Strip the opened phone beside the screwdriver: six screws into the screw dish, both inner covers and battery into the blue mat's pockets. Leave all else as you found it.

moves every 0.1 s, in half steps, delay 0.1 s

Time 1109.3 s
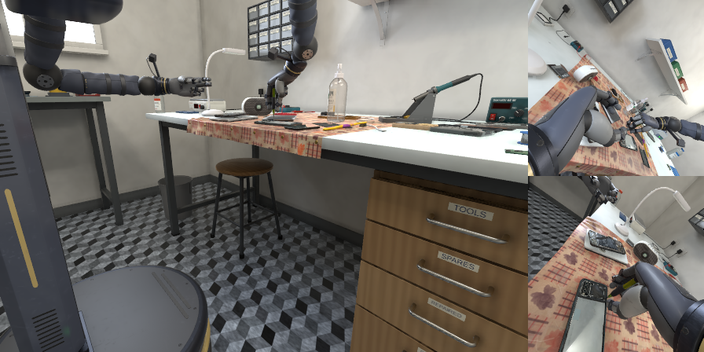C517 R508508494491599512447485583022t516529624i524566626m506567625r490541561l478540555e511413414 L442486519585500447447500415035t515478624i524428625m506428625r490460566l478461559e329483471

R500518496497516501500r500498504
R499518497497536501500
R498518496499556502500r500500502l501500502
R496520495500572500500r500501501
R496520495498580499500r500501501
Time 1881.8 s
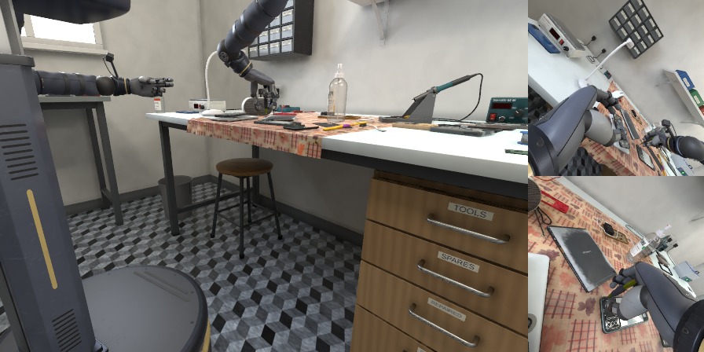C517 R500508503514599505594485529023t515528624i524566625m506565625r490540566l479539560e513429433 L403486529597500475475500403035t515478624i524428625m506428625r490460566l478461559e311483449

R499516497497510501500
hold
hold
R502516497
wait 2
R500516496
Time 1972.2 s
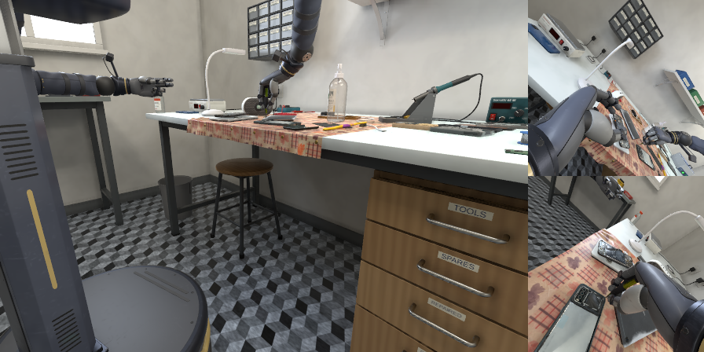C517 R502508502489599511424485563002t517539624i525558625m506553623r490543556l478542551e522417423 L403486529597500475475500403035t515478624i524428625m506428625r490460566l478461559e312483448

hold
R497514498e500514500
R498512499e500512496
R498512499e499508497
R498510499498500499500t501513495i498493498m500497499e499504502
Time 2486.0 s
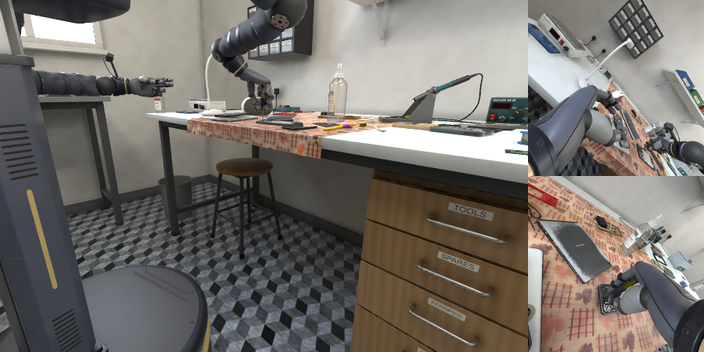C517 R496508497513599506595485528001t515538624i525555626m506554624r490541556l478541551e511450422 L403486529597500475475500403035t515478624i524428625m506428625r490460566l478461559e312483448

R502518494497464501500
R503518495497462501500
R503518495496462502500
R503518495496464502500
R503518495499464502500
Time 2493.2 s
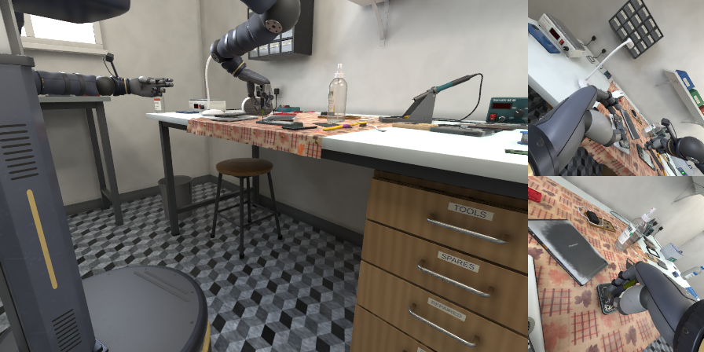C517 R496508497514599504598485516003t516538624i523558625m506555625r490541557l478540552e508452425 L403486529597500475475500403035t515478624i524428625m506428625r490460566l478461559e312483448

R503516495496466502500e526484474
R503516495496464502500e525486469
R502516494497460501500t500517494r499501499e526486464
R503516495499460502500e526486464
R503516495499460502500e526486464
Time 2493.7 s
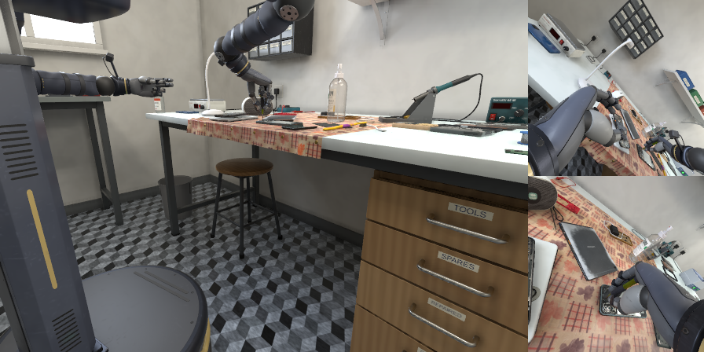C517 R497508497512599508587485548003t515538624i523558625m506555625r490542556l478541551e515447418 L403486529597500475475500403035t515478624i524428625m506428625r490460566l478461559e312483448

R503516495497460501500e523484465
R503516495497460501500
R503516495497460501500
R503516495497460501500
R505516496497458501500
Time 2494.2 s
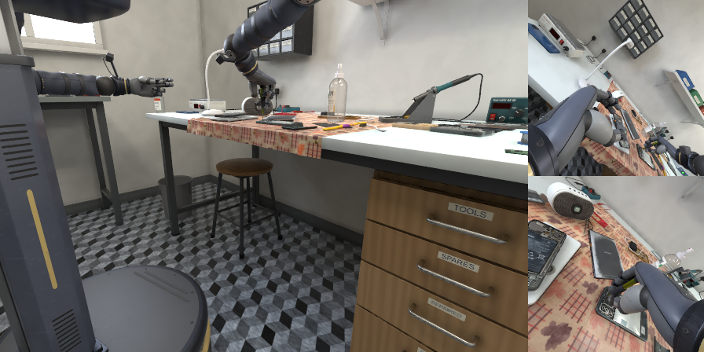C517 R497508497509599512563485576003t515539624i523558625m506555625r490543556l478541551e521442409 L403486529597500475475500403035t515478624i524428625m506428625r490460566l478461559e312483448

R505516496499458502500
R503516495499460502500e515478474
R505516496497462501500
R505516496497462501500
R505516496497464501500
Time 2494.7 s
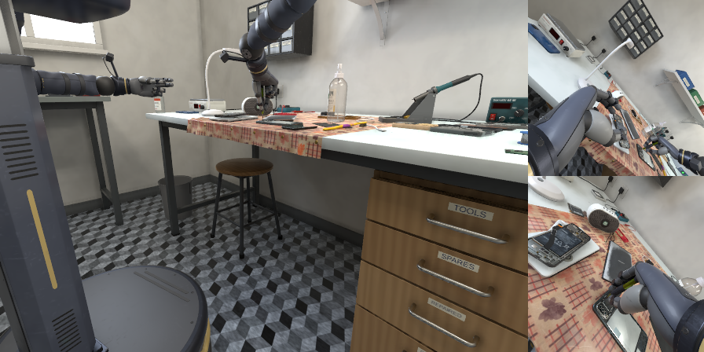C517 R497508496504599514530485594003t515538624i523558625m506555625r490543556l478541551e526436401 L403486529597500475475500403035t515478624i524428625m506428625r490460566l478461559e312483448

R505516496497468501500
R505516496499470502500t500516493i499490496
R505516496499474502500
R504516498497480501500
R504516498497484501500
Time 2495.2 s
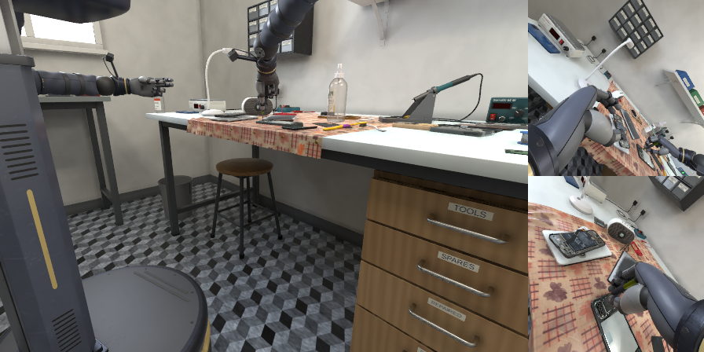C517 R497508496499599515503485599002t515539624i524557625m506555625r490543556l478541551e528430399 L403486529597500475475500403035t515478624i524428625m506428625r490460566l478461559e312483448

R504516498497486501500
hold
R502516497
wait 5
R501512498t500508497i499496498m500497498
R501510498498504499500t500499500i500499500m500499500
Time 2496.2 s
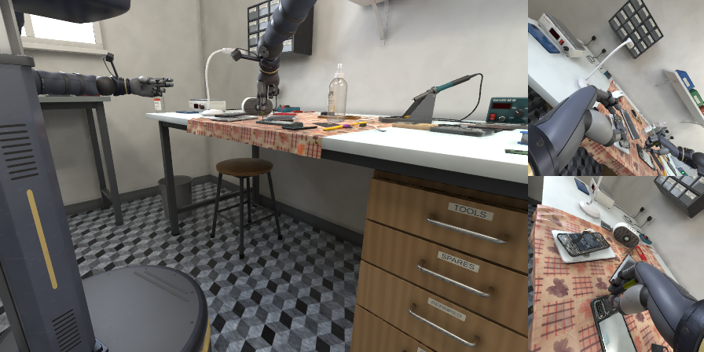C517 R498508496498599515495485599002t515539624i525556625m506555625r490543556l478541551e528427400 L403486529597500475475500403035t515478624i524428625m506428625r490460566l478461559e312483448

R501510498498520499500t500499500i500502500m500501500e497520498
R501510498497540501500t500498500i500503500m500503500
R498510499497560501500t500497500i500504500m500504500
R496510500498576499500t500492500i500507500m500509500r500499502l500499501
R496510500500584500500i499506500r501497503l500499504e471554545
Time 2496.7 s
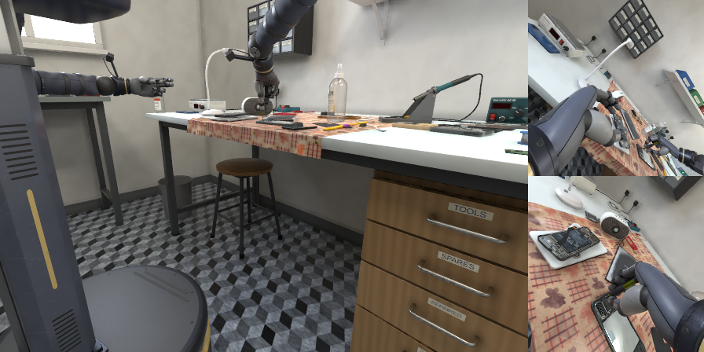C517 R497508496502599514523486596009t515535624i525560625m506558625r490543556l478541551e527433400 L403486529597500475475500403035t515478624i524428625m506428625r490460566l478461559e312483448

R497510501500586500500r500498506l500499503e464548563
R496510502498586499500r500499504l501499506e456548572
R496510502498586499500r500500503l501499504e448546574
R498510503498586499500r500500502l501499504e441544574
R498510503497582501500m501500500r500500502e440540568
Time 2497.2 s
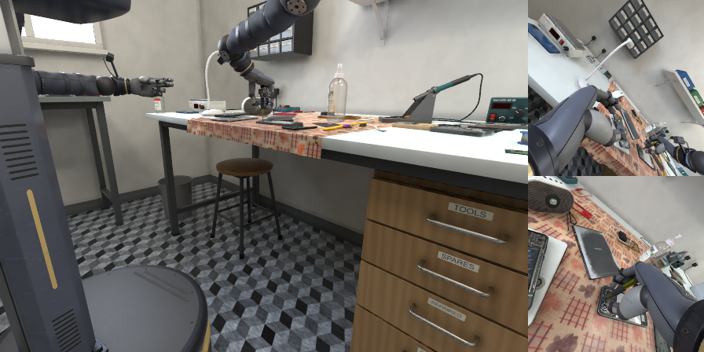C517 R497508497511599509585486550022t515528624i524566625m506566625r490540562l478539557e517446416 L403486529597500475475500403035t515478624i524428625m506428625r490460566l478461559e312483448

R496510502497568501500r500500502e447530556
R497510501497552501500r500500502
R500510500498530499500r500500502
hold
hold
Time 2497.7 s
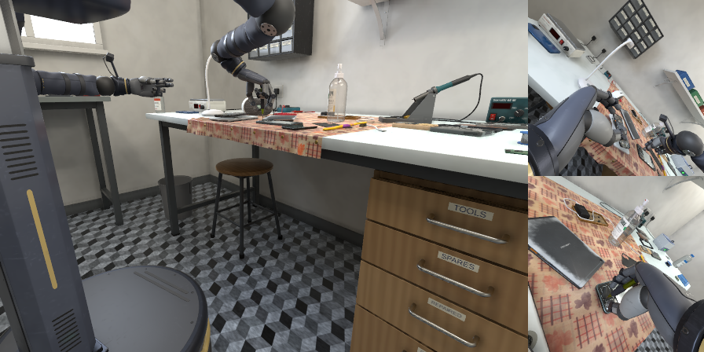C517 R496508498514599501599486498023t515528624i524566625m507566625r490540565l479539559e505453429 L403486529597500475475500403035t515478624i524428625m506428625r490460566l478461559e312483448

R501510498499500502500
hold
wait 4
Rt500503500i500497500m500496500
Rt500504500m500495500
Ri500497500m500495500
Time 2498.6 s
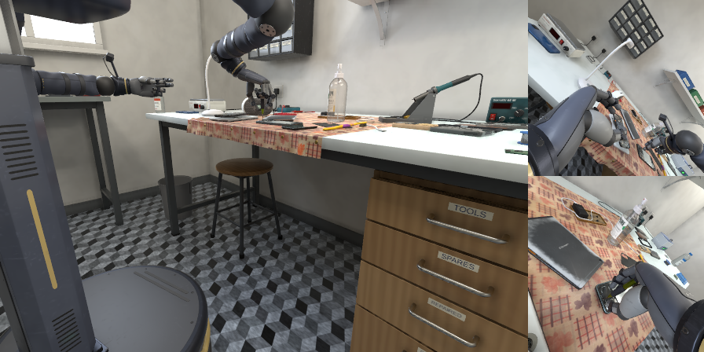C517 R496508498514599501599486498020t515529624i524565625m507564625r490540566l479539559e505453429 L403486529597500475475500403035t515478624i524428625m506428625r490460566l478461559e312483448

Rt500503500i500496500m500495500
Rt500503500m500495500
Ri500496500m500495500
R499510497t500503501i500496501m500499500
Rt500503500i500496500
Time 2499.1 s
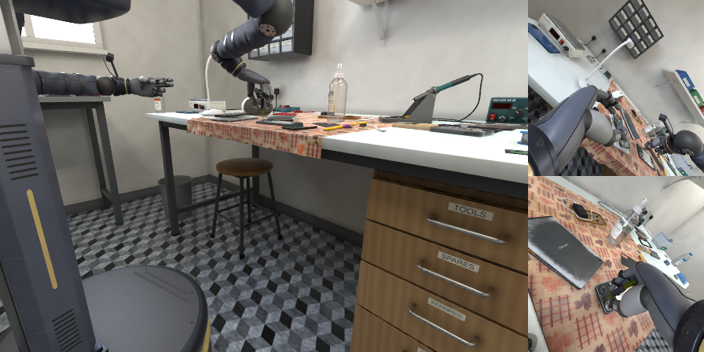C517 R497508498514599501599486498009t515534624i524559625m507558626r490540566l479539559e505453429 L403486529597500475475500403035t515478624i524428625m506428625r490460566l478461559e312483448

Rt500504500i499500500
R501510498t500505500
Rt500501499i499497499m499498499
Rt501507497i499493498m499495497r500500499l500500499
Rt501513495i499490497m499492496r500500497l500500497
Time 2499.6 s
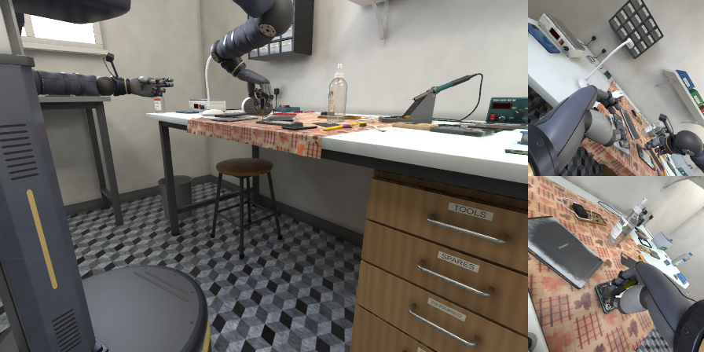C517 R496508497514599501599486498007t515537625i524559626m506558626r490540566l479539559e505453429 L403486529597500475475500403035t515478624i524428625m506428625r490460566l478461559e312483448

Rt502518493i498489496m500491496l501500497
Rm500493498r500500497
R501512498m500494498r500500497l501501498
R501516498l501501498
R501516498499494502500r500500497l500500498
R501516498499490502500r500501497l500500498
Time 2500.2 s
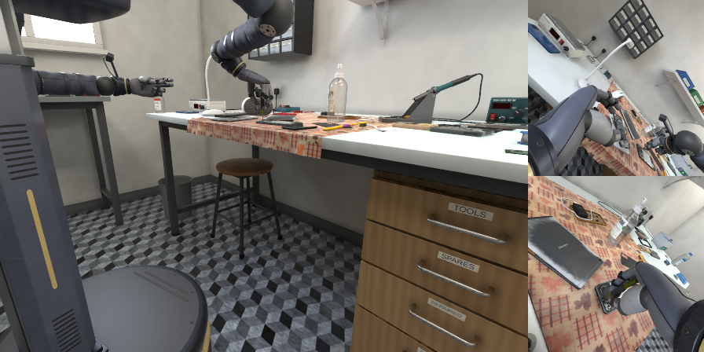C517 R497508497514599501599486498003t515538624i524557625m506555625r490540561l479540555e505453429 L403486529597500475475500403035t515478624i524428625m506428625r490460566l478461559e312483448

R502516497499484502500
R502516497497480501500r500501498l500501498
R500516496497476501500
R500516496499474502500
R502516497499470502500t501516494r500501499l500501499
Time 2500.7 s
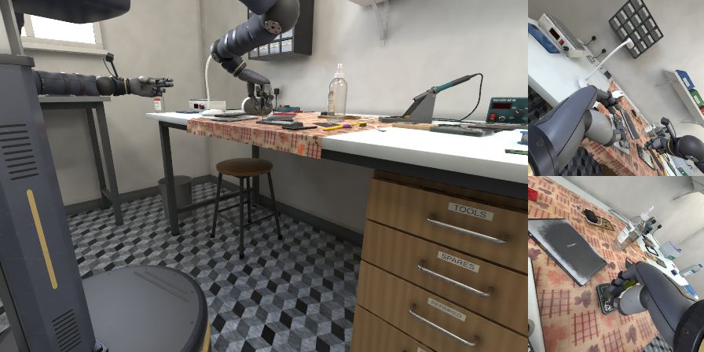C517 R497508497514599503598485513003t515538624i524557625m506555625r490541558l479540552e508452425 L403486529597500475475500403035t515478624i524428625m506428625r490460566l478461559e312483448

R502516497499464502500e525486473
R500516496497462501500e528482471
R503516495497460501500m500495498r499501499e526484467
R503516495499460502500e527486462
R503516495499460502500
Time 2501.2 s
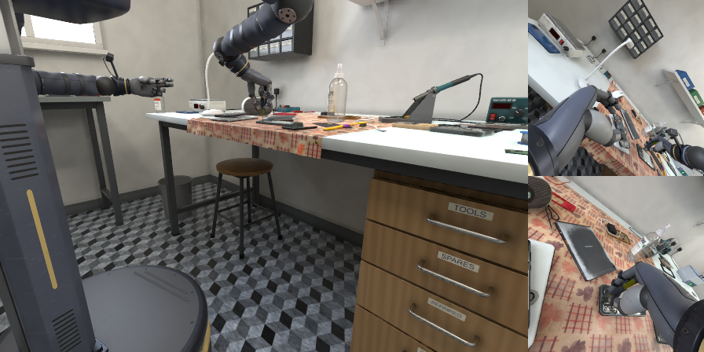C517 R497508497513599508588485544003t515538624i524557625m506555625r490542557l478541551e515447418 L403486529597500475475500403035t515478624i524428625m506428625r490460566l478461559e312483448

R503516495497460501500
R502516497497460501500
R502516497497458501500
R503516495499458502500
R503516495498460503500e518478469
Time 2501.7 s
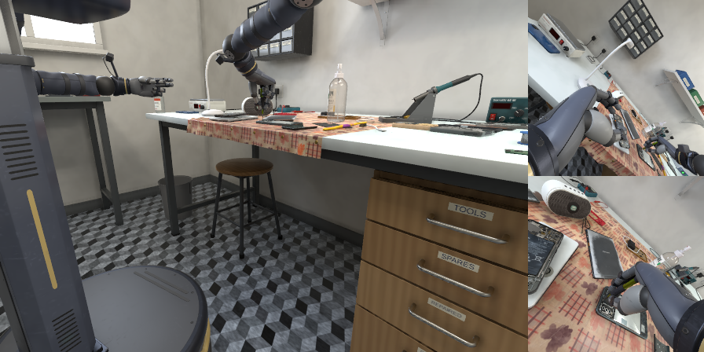C517 R497508497510599512565485574003t515538624i524557625m507555625r490542556l478541551e521442409 L403486529597500475475500403035t515478624i524428625m506428625r490460566l478461559e312483448

R503516495497460501500e516474475
R503516495497460501500
R503516495499460502500
R505516496499462502500
R504516498497464501500
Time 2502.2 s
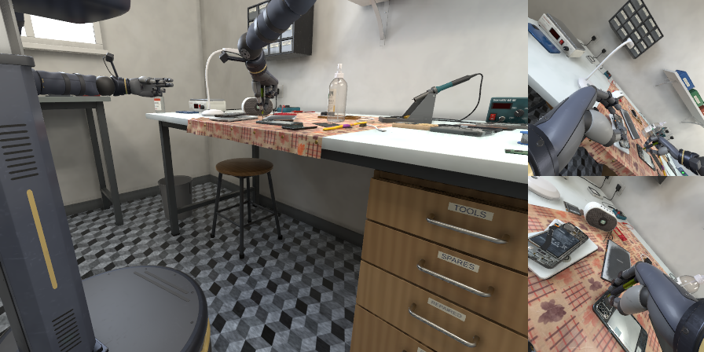C517 R497508496504599515533485593003t515538624i524557625m507555625r490542556l478541551e526436401 L403486529597500475475500403035t515478624i524428625m506428625r490460566l478461559e312483448

R504516498497468501500
R504516498497470501500
R504516498497474501500
R503516495497480501500
R502516497497484501500
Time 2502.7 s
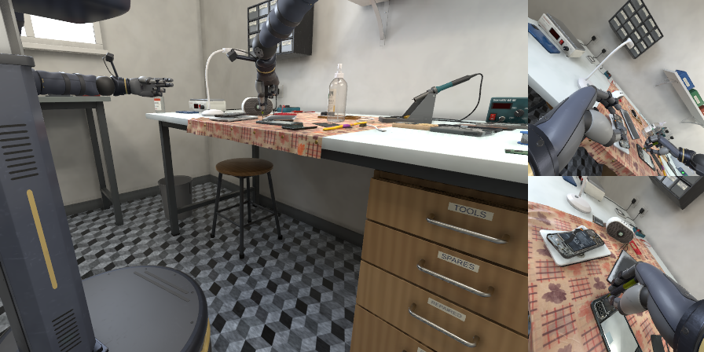C517 R498508497500599515505485599003t515538624i524557625m507555625r490542556l478541551e528430400 L403486529597500475475500403035t515478624i524428625m506428625r490460566l478461559e312483448

R502516497497486501500
R502516497
hold
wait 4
R502512497t500508497i499495498m500498499
R501510498497504501500t501500500i500499500m500499500
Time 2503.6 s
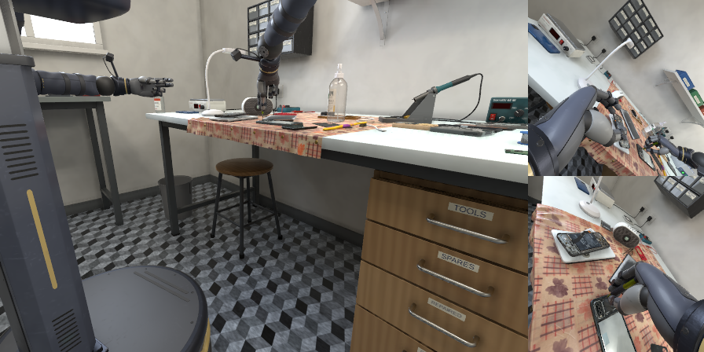C517 R498508497499599515495485599003t515538624i524557625m507555625r490542556l478541551e528427401 L403486529597500475475500403035t515478624i524428625m506428625r490460566l478461559e312483448

R500510500497520501500t500498500i500501500m500501500
R498510499498538499500t500497500i500503500m500503500e492540495
R497510498500560500500t500497500i500504500m500504500e486552503
R497510498500578500500t500493500i500507500m500509500r500499502l500499502e479554525
R497510501500584500500m500510500r501497503l500499504
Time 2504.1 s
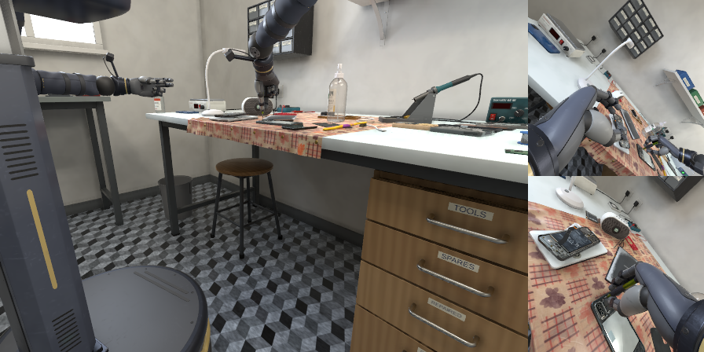C517 R497508497502599514523486596010t515535624i524561626m507558625r490542556l478541551e527433400 L403486529597500475475500403035t515478624i524428625m506428625r490460566l478461559e312483448

R496510502500586500500m500506500r500499506l500499503
R496510502497586501500i500501500r500499504l501499505e455550571
R497510501497586501500r500500503l501499504e449542576
R497510501498586499500r500500502l501499504e442542575
R496510502498582499500r500500502e438540570
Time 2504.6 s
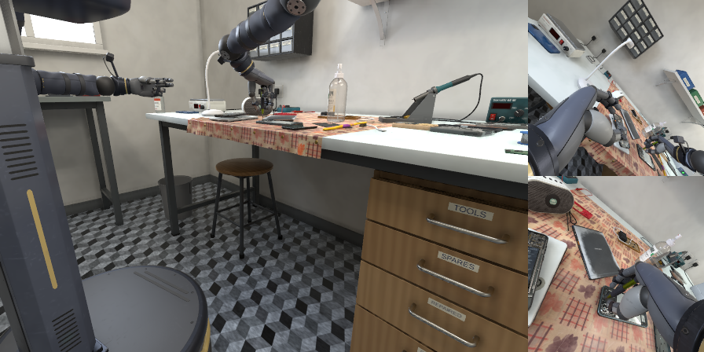C517 R497508497511599509585486550022t515529624i524566626m507566625r490540562l479539557e517446416 L403486529597500475475500403035t515478624i524428625m506428625r490460566l478461559e312483448

R496510502497568501500r500500502e446530558
R499510502497552501500r500500502
R500510500498528499500r500500502
R498510499498510499500
hold
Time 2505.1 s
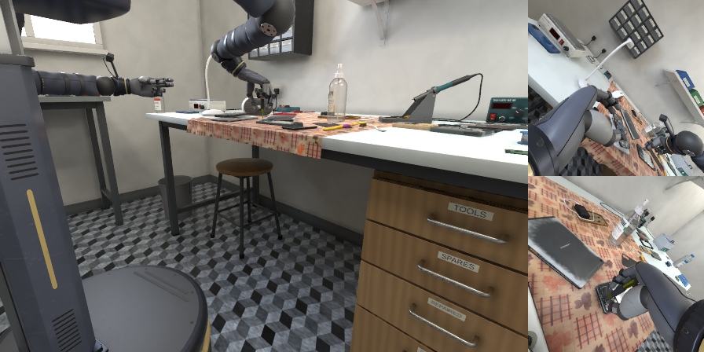C517 R497508498514599501599486499023t515528624i524566626m507566625r490540565l479539559e505453429 L403486529597500475475500403035t515478624i524428625m506428625r490460566l478461559e312483448

R501510498499500502500
hold
hold
hold
hold
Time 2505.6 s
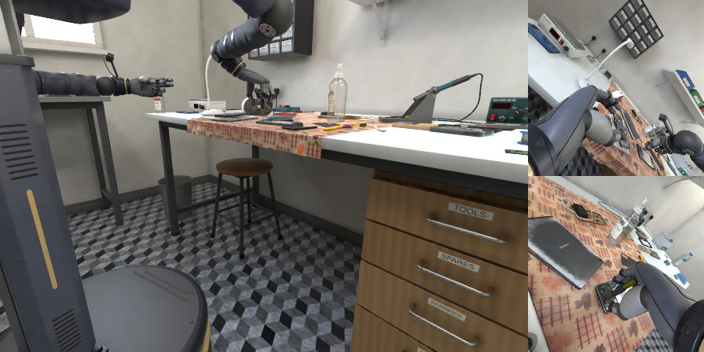C517 R496508498514599501599486498023t515528624i524566626m507566625r490540566l479539559e505453429 L403486529597500475475500403035t515478624i524428625m506428625r490460566l478461559e312483448

hold
hold
hold
hold
hold
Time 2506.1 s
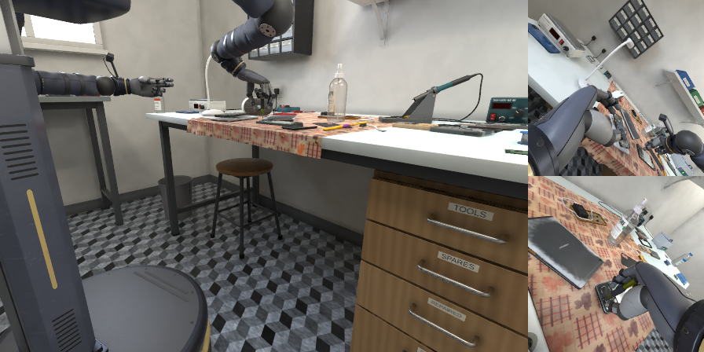C517 R496508498514599501599486498023t515528624i524566626m507566625r490540566l479539559e505453429 L403486529597500475475500403035t515478624i524428625m506428625r490460566l478461559e312483448

Rt500503501i500495500m500496501
Ri500494500
Rt500504500i500494500m500495500
Rt500506500i500494500m500494500
Rt500506500i500494500m500494500
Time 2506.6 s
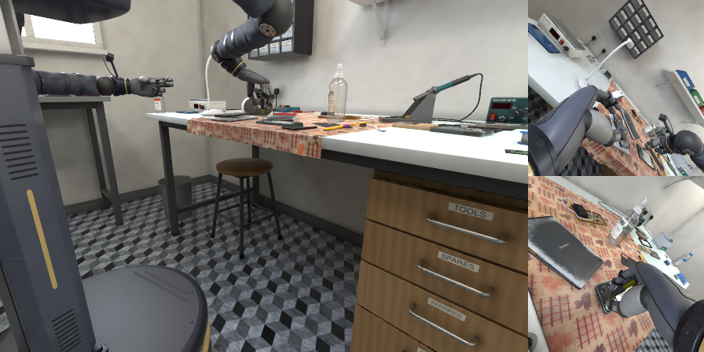C517 R496508498514599501599486498015t515531625i524561626m507562626r490540566l479539559e505453429 L403486529597500475475500403035t515478624i524428625m506428625r490460566l478461559e312483448

Rt500505500i500494500m500494500
Rt500505499i499499499m500499499
Ri499496498m499497498
R499510497t501511496i498493497m499494497r500500498l500500499
Rt502517494i498489497m499490496r500500497l500500497
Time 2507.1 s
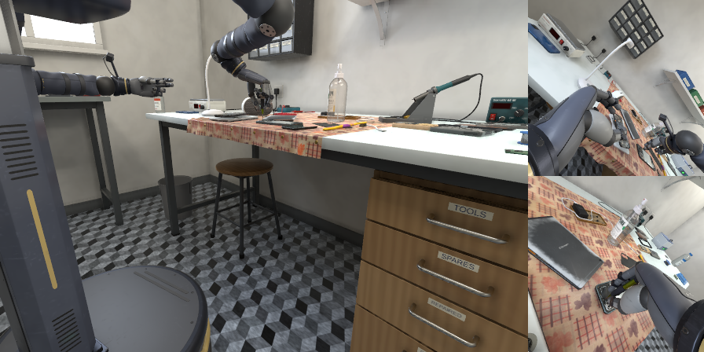C517 R497508498514599501599486498006t515537625i524557626m507558626r490540566l479539559e505453429 L403486529597500475475500403035t515478624i524428625m506428625r490460566l478461559e312483448

Rt502518493i497488496m500490496l501500497
R502512497m500492496r500500497
R502516497t502518493r500500497l501501498
R502516497499496502500l500500498
R502516497497490501500r500500497l500500498
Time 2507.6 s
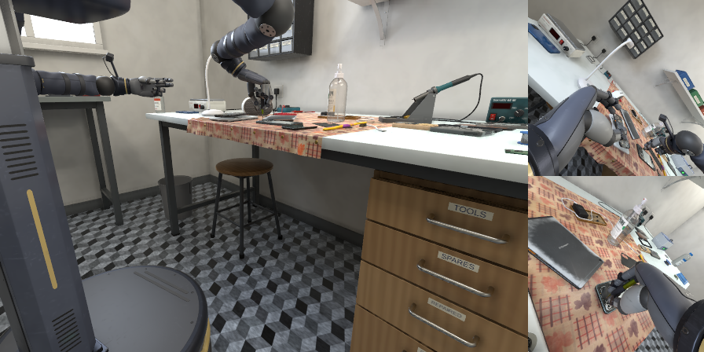C517 R496508498514599502599486498002t515538624i524555626m506555625r490540561l479540555e505453429 L403486529597500475475500403035t515478624i524428625m506428625r490460566l478461559e312483448

R502516497497484501500l500500498
R502516497499480502500m499493497r500501497l500501498
R502516494499476502500
R502516494497472501500m499492496l500501498
R503516495497470501500m500492496r500501498
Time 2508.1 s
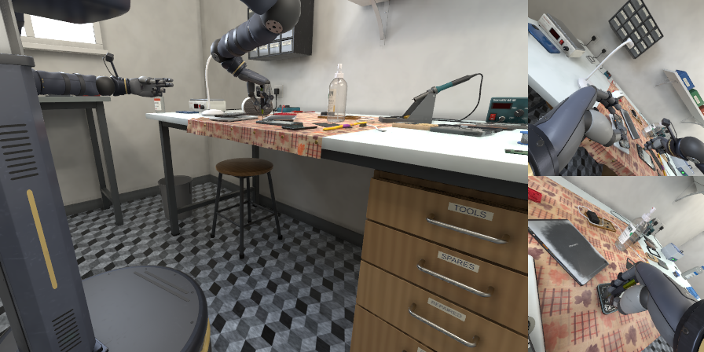C517 R496508497514599504598486516002t516538624i524556626m506555625r490541558l479540553e508452425 L403486529597500475475500403035t515478624i524428625m506428625r490460566l478461559e312483448

R503516495497466501500e525486473
R502516494497462501500e527482470
R503516495499460502500t500518493m500494497r499502499l500501499e527484465
R503516495499460502500
R503516495497460501500
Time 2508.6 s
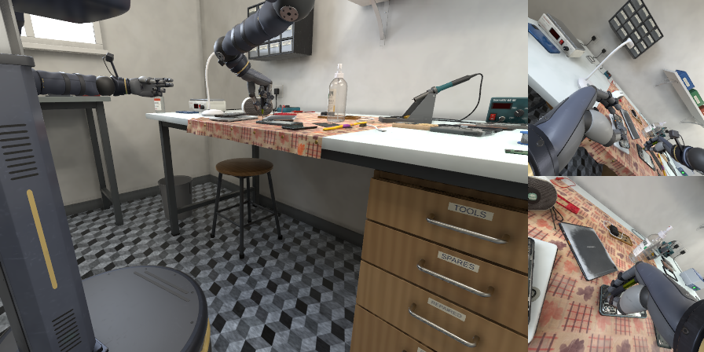C517 R497508497512599509587485547002t517538624i524556626m506554624r490542556l478541551e515447418 L403486529597500475475500403035t515478624i524428625m506428625r490460566l478461559e312483448

R503516495497460501500
R503516495497458501500
R503516495497458501500t498518493
R503516495499460502500e521478468
R505516496499460502500
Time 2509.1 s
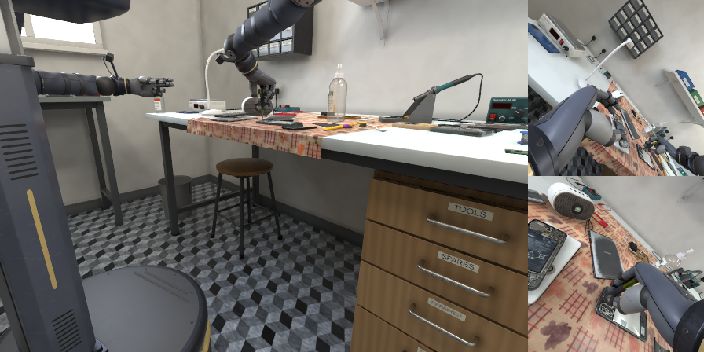C517 R497508497509599512563485577002t516538624i524556626m506554624r490543556l478542550e521443408 L403486529597500475475500403035t515478624i524428625m506428625r490460566l478461559e312483448

R505516496497460501500
R505516496497460501500
R505516496497460501500
R505516496497462501500
R505516496497464501500
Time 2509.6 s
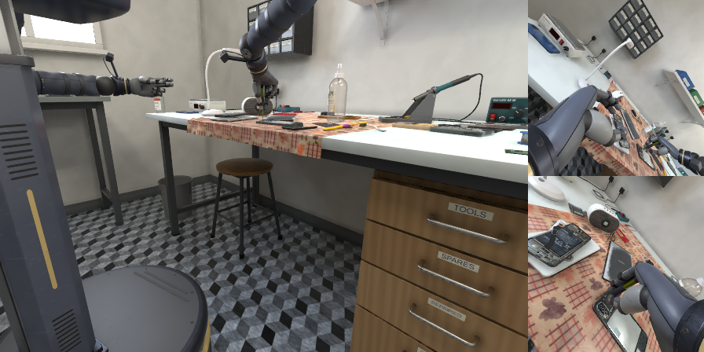C517 R497508496504599514530485594002t516538624i524556626m506554625r490543556l478542550e526436401 L403486529597500475475500403035t515478624i524428625m506428625r490460566l478461559e312483448

R505516496499468502500
R507516497499472502500
R505516496497474501500e505476503
R504516498497478501500e503478509
R504516498497484501500e502484508
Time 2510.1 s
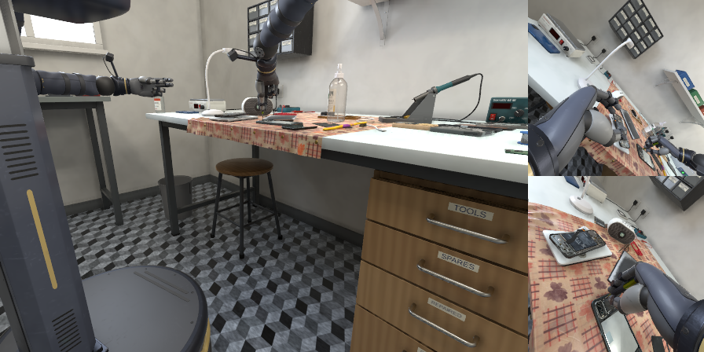C517 R497508496499599515503485599002t515538624i524556626m506555625r490543556l478542550e528430399 L403486529597500475475500403035t515478624i524428625m506428625r490460566l478461559e312483448

R504516498498488499500
R504516498498492499500
hold
hold
Rt502518493m500492496
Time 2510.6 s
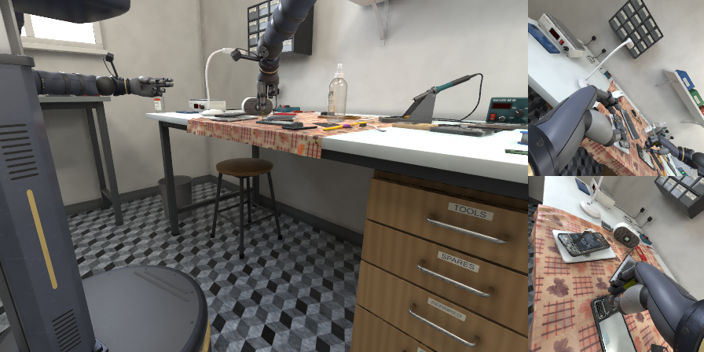C517 R497508496498599515495485599002t515538624i524555626m506555625r490543556l478542550e528426401 L403486529597500475475500403035t515478624i524428625m506428625r490460566l478461559e312483448

hold
hold
hold
hold
hold
hold
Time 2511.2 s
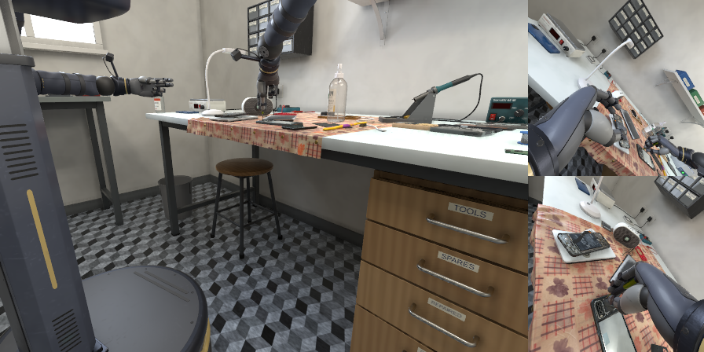C517 R497508496499599515495485599002t515538624i524555626m506555625r490543556l478542550e528426401 L403486529597500475475500403035t515478624i524428625m506428625r490460566l478461559e312483448

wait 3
R504512498t501513495i498492497m499494497
R503510499497504501500t500505499i499497499m500498499
R500510500497520501500t500499500i500501500m500501500
R500510500498540499500t500498500i500502500m501502500
R499510497498562499500t500497500i500504500m500503500e485554505
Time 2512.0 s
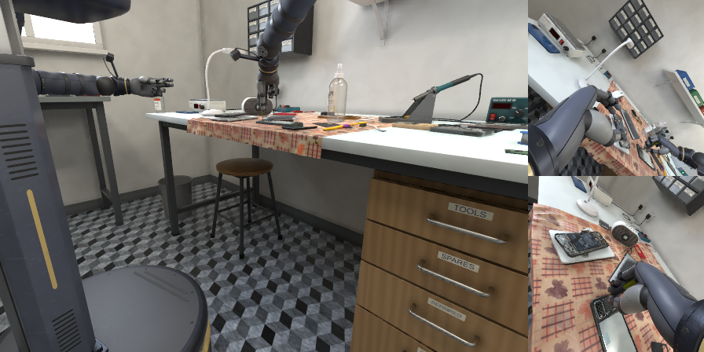C517 R497508497499599514501486599004t515537625i525556626m506555625r490543556l478542550e528428400 L403486529597500475475500403035t515478624i524428625m506428625r490460566l478461559e312483448

R498510499500578500500t500496500i500504500m500504500e479554525
R497510501500584500500t500492500i500509499m500509500r500498504l500499503
R496510502500586500500i499508499r500499504
R496510502498586499500i499504499m500505500r500498507l501498506e456550569
R497510501497584501500l501499503e450542575
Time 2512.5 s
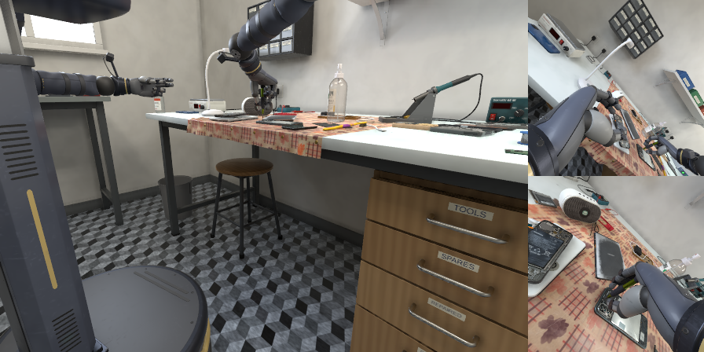C517 R497508497508599512565486575021t515529624i525566625m506565625r490541558l478541553e522442408 L403486529597500475475500403035t515478624i524428625m506428625r490460566l478461559e312483448

R496510502497584501500i500499500r500500504e442542575
R496510502498584499500r500500502l500500502e438540570
R496510502498570499500r500500502e444530557
R497510501497552501500r500500502
R500510500497528501500r500500502l500500502
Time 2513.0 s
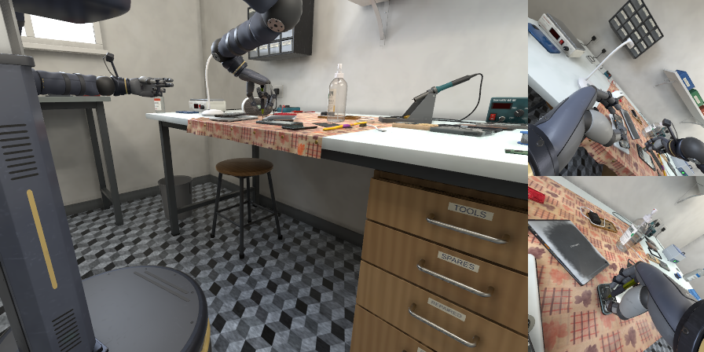C517 R497508497514599503598486510023t515528624i524566625m506566625r490541564l478540557e508452426 L403486529597500475475500403035t515478624i524428625m506428625r490460566l478461559e312483448

hold
Rl501500501
hold
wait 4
Rt500505500i500496500m500496500
hold
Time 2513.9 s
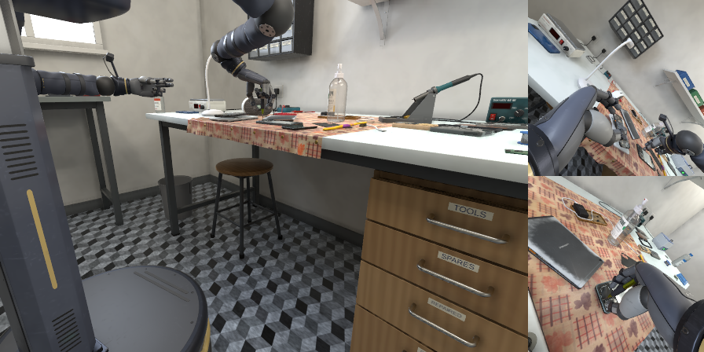C517 R496508498514599501599486498023t515528624i524566625m506566625r490541566l479540559e505453429 L403486529597500475475500403035t515478624i524428625m506428625r490460566l478461559e312483448

Rt500505500i500496500m500496500
Rt500504500i500496500m500496500
Rt500504500i500496500m500496500
Rt500504500i500496500m500496500
Rt500504500i500495500m500495500
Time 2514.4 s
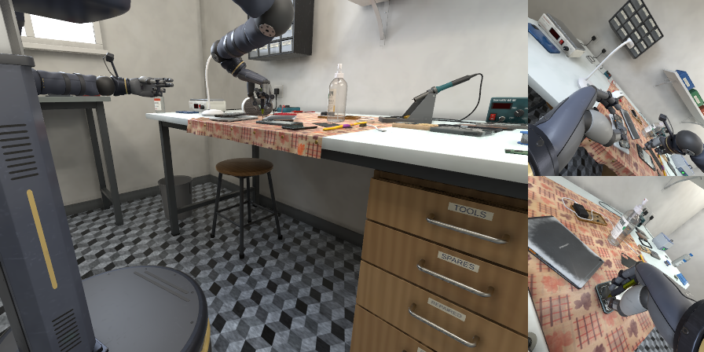C517 R496508498514599501599486498010t515535624i524560625m506560625r490541566l479540559e505453429 L403486529597500475475500403035t515478624i524428625m506428625r490460566l478461559e312483448

Rt500504500i499500500m500495500
Rt500504499i499498499m500499499
Rt501510496i498495498m500496497r500500497l500500499
Rt501517493i498491497m500493496l500500497
Rt501517493i498491497m499492496r500500497
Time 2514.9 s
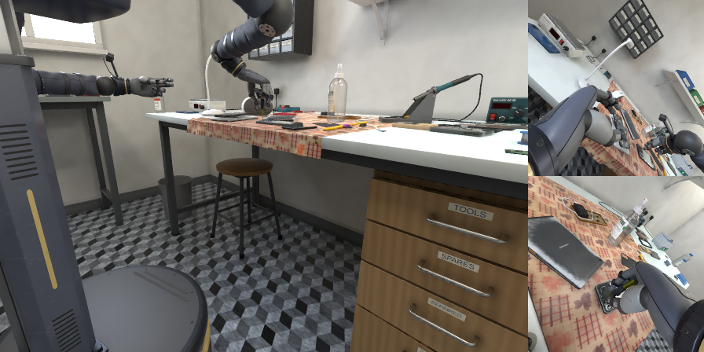C517 R496508498514599501599486498006t516537624i524558625m506557625r490541566l479540559e505453429 L403486529597500475475500403035t515478624i524428625m506428625r490460566l478461559e312483448

R501510498t501517493i499490496m499492496r500500497l501501498
R501514498r500500497l501501498
R502516497500498500500m500494497l501501498
R502516497500494500500i498492497r500500497l500500498
R502516497499488502500
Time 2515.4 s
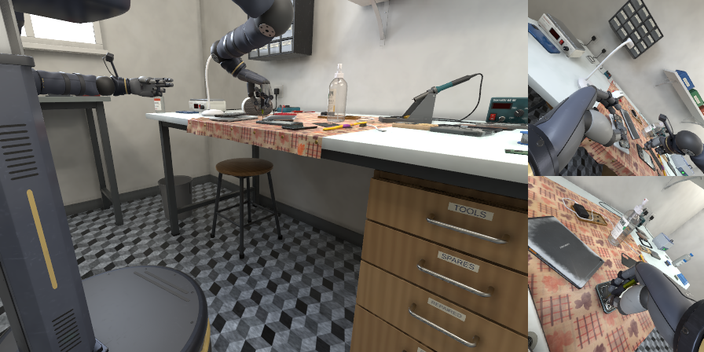C517 R496508498514599502599486499002t515539624i525556625m506555624r490541561l479541555e505453428 L403486529597500475475500403035t515478624i524428625m506428625r490460566l478461559e312483448

R502514497497482501500r500501497l500500498
R502514497497478501500
R503516495499476502500
R503516495499472502500r500501498l500501498
R503514495497466501500
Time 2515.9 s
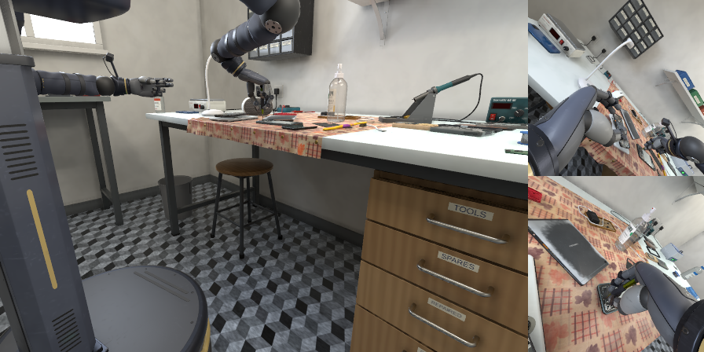C517 R496508497514599504598486516002t515539624i525557625m506555624r490541558l479541552e508452425 L403486529597500475475500403035t515478624i524428625m506428625r490460566l478461559e312483448

R503516495497464501500e527484472
R503516495499462502500
R503514495499460502500
R503516495497460501500
R505516496497460501500
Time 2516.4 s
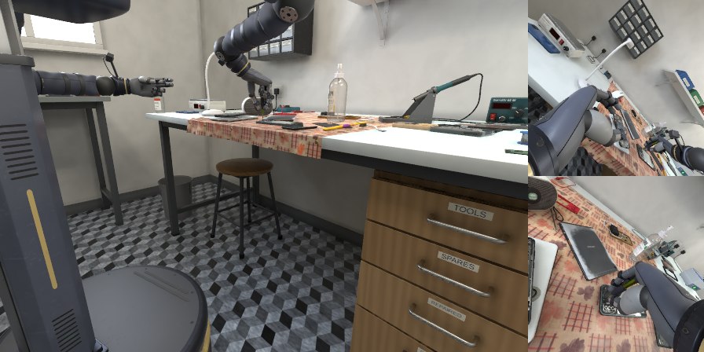C517 R496508497512599508587485548002t515539624i525557625m506555624r490542556l478542551e516447417 L403486529597500475475500403035t515478624i524428625m506428625r490460566l478461559e312483448

R505516496497460501500
R505516496499460502500e522480466
R503516495499458502500e522478466
R505516496497458501500e518480469
R505516496497460501500e515482469
